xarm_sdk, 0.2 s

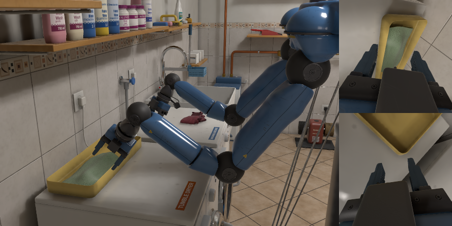R 693 -224 969, 43 25 -87, 76 -61 21, 50. L 691 243 999, 61 -14 -78, 79 6 61, 70. Base. Camera 194 1209 1471, 26 -92 -29, -96 -27 -2
right.set_servo_cartesian([693.0, -223.5, 968.7, 166.5, -27.0, 57.5])
right.set_gripper_position(450)
left.set_servo_cartesian([690.6, 243.3, 998.7, 141.8, 8.4, 87.5])
left.set_gripper_position(637)
base.move(0.0, 0.0, 0.0)

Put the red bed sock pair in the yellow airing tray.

right.set_servo_cartesian([680.0, -264.3, 968.7, 170.7, -24.4, 48.2])
right.set_gripper_position(477)
left.set_servo_cartesian([690.7, 243.3, 998.9, 141.7, 8.4, 87.5])
base.move(0.0, 0.1, 0.0)
